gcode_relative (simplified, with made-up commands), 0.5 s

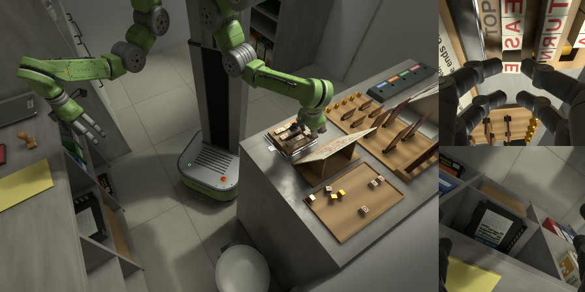R 503 -251 119, 0 0 -100, 0 100 0, 126, tips 18 -74 147, 18 74 147, -18 74 147, -18 -74 147. L 99 490 70, -35 12 -93, -55 -83 10, 15, tips 19 15 147, 18 -16 147, -18 -13 146, -18 13 146. Base. Camera 750 458 736, -52 -30 -80, -45 89 -4

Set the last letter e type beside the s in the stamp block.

T2 G91 G1 X0.7 Y-4.5 Z-8.1 A4.9 B-3.5 C0.0 S0.3
T2 M100 (thumb) 0.0 -5.8 -2.2
T2 M100 (index) 0.0 7.8 -2.9
T2 M100 (middle) 0.0 7.1 -2.6
T2 M100 (ring) 0.0 -7.1 -2.6
